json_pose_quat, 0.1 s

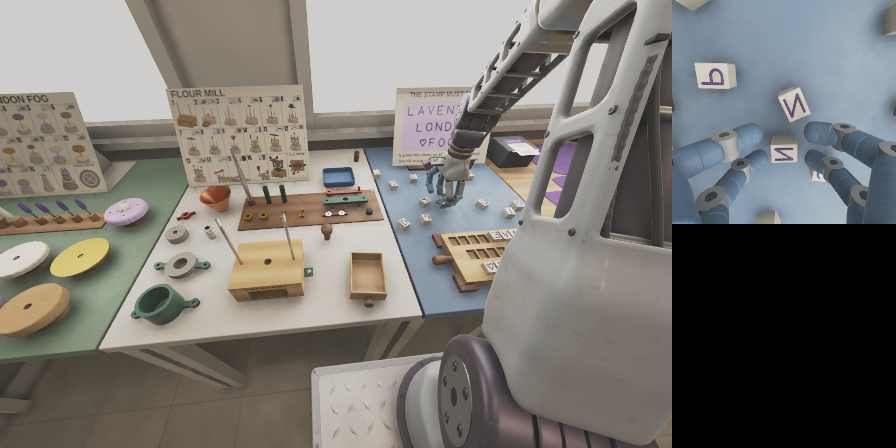R 816 -190 36, 0 1 -100, 100 4 0, 33, tips 18 -25 130, 18 24 131, -18 28 146, -18 -24 149. Base. Camera 322 182 489, 67 -7 -73, -10 -99 0
{"arm": {"position": [0.816, -0.190, 0.036], "rotation": [0.002, -0.692, -0.722, -0.002], "gripper": 0.033, "thumb": [0.018, -0.025, 0.130], "index": [0.018, 0.024, 0.131], "middle": [-0.018, 0.028, 0.146], "ring": [-0.018, -0.024, 0.149]}, "base": [0.000, 0.000, 0.000]}

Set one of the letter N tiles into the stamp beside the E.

{"arm": {"position": [0.816, -0.190, 0.027], "thumb": [0.018, -0.025, 0.131], "middle": [-0.018, 0.028, 0.147], "ring": [-0.018, -0.025, 0.148]}}
